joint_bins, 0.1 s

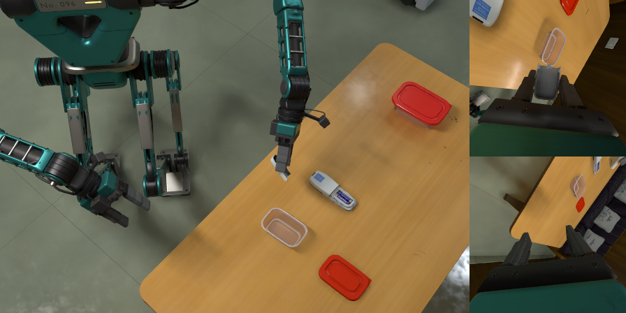R joints 49 15 -67 86 59 -53 51, 484 97 205, 22 65 -73, -20 76 62, 70. L joints -57 65 30 104 88 -29 -126, 351 483 159, 61 -17 -77, 71 -33 63, 47. Torso joints 7. Camera 1059 308 1367, -52 3 -85, 8 100 -1

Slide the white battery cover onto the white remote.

130 124 119 128 115 137 113 190 140 121 125 133 137 120 132 100 129
